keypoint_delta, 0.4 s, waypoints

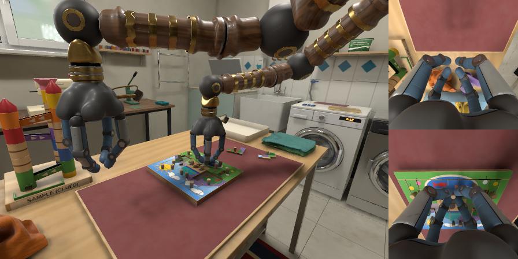R 58 337 680, 0 100 0, -2 0 -100, 11, tips 0 -16 179, 16 0 179, 0 15 180, -15 0 180. L -215 207 395, 0 100 0, 100 0 -1, 22, tips 0 20 179, 21 0 179, 0 -21 179, -21 0 179. Camera 388, 1 30 95, 100 -3 0

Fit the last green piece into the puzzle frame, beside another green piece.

R500486500502499512501499491t500495499i505500500m500506499r494500499 L500500500495500500504500500t500500500i501500500m500500500r500500500
